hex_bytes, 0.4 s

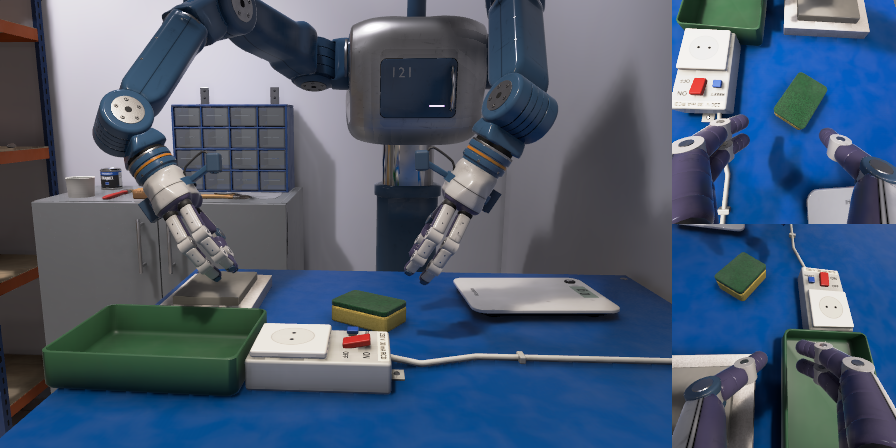R -151 191 722, 59 79 -19, -6 -19 -98, 31, tips 0 -27 145, 12 21 146, -12 21 146. L 114 189 740, -51 86 6, 9 -2 100, 77, tips 0 48 145, 12 -46 146, -12 -46 146. Camera 293, 0 19 98, 100 0 0

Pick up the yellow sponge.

7D58878E1746863982BED80079B82F80089682A80089682983891A8DA6F68F2BE6636800800800800800800800800800
